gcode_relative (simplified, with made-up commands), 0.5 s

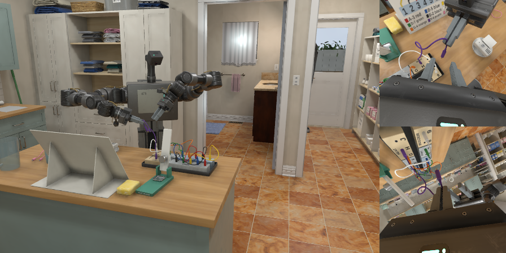R 593 -108 232, 14 92 -37, -94 24 24, 3. L 582 -33 249, 17 -65 -74, -98 -21 -4, 36. Base. Camera 2258 -195 631, -95 20 -25, 21 98 0

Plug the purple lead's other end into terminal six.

T1 G91 G1 X0.0 Y0.0 Z0.0 A0.0 B0.0 C0.0 S4.5
T2 G91 G1 X2.1 Y-32.1 Z-38.7 A17.4 B-0.5 C0.3 S36.5
